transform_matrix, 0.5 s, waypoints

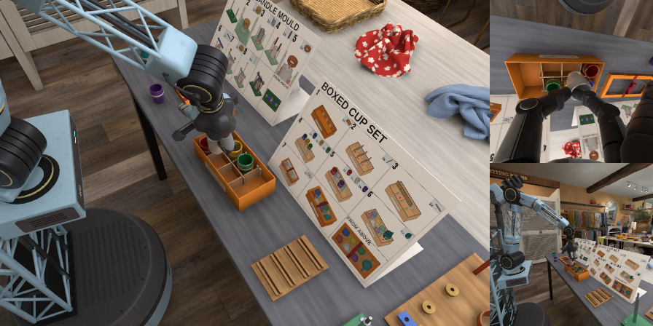R 556 -110 156, 13 25 -96, -28 94 21, 0, tips 0 -12 174, 30 126 155, 0 10 177, -30 126 155. Base. Camera 415 -714 863, 20 57 -80, 94 -33 0
matrix: -0.951 -0.279 0.130 0.556 -0.241 0.938 0.250 -0.110 -0.191 0.207 -0.960 0.156; gripper: 0.000; thumb: 0.000 -0.012 0.174; index: 0.030 0.126 0.155; middle: 0.000 0.010 0.177; ring: -0.030 0.126 0.155
base: 0.000 0.000 0.000

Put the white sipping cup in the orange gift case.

matrix: -0.952 -0.280 0.124 0.557 -0.243 0.937 0.251 -0.111 -0.187 0.209 -0.960 0.141; thumb: 0.000 -0.003 0.170; index: 0.030 0.127 0.156; middle: 0.000 -0.004 0.171; ring: -0.030 0.126 0.156
